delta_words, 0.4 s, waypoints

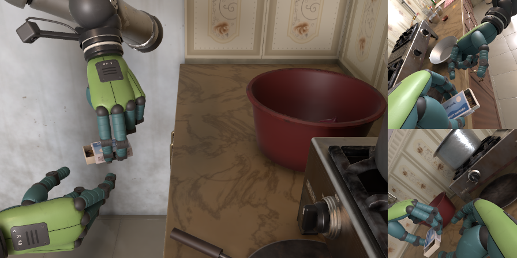R -153 340 448, 20 10 98, 98 0 -20, 37, tips 15 11 125, 15 82 126, 6 44 75, -10 40 66, -21 39 60. L -129 332 518, 1 100 -2, -38 2 92, 35, tips 15 -20 124, 24 -69 126, 6 -70 125, -10 -42 56, -22 -42 51. Camera 547, 0 50 87, 100 0 0

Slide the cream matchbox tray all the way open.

R right 20 away 20 tipnear 5 cw 17 tipleft 2 open 1t501499500i500501500m500500500r500500500l501500500 L right 35 away 10 ccw 17 close 14t501491498i499505499m500503499r500500500l500500500
